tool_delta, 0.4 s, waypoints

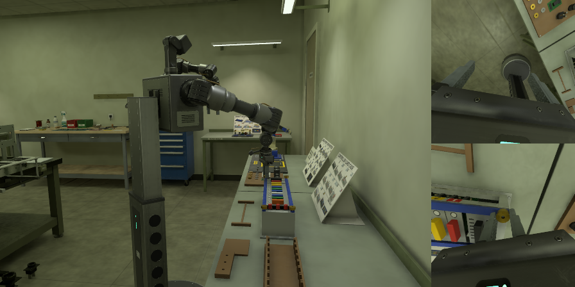R 279 467 1859, 0 100 0, -19 0 98, 26. L -20 127 2283, 0 100 0, 54 0 -84, 110. Base. Camera 605, 0 15 99, 100 2 0

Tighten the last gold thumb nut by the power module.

R500500500500500486515 L500500500 B500500500
